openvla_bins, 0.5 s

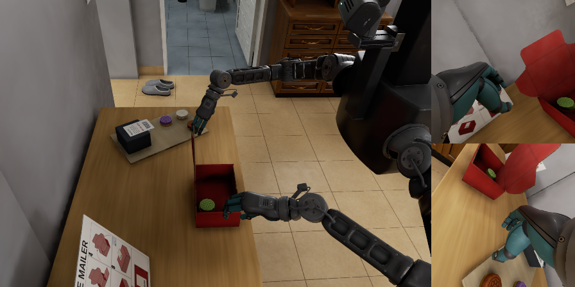R -59 -72 1470, -30 65 70, -34 61 -71, 67, tips 15 6 124, 20 88 125, 4 88 125, -12 88 121. L 59 197 967, -55 48 68, 82 48 31, 39, tips 15 -20 124, 21 -74 125, 4 -74 125, -12 -75 122. Base. Camera 1017, 5 -75 -66

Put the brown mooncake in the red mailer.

96 87 192 128 141 138 178 128 128 128 128 128 128 128 128 128 128 128 128 128 128 128 128 128 128 105 128 128 128 128 128 128 128 128 128 128 128 128 128 128 128
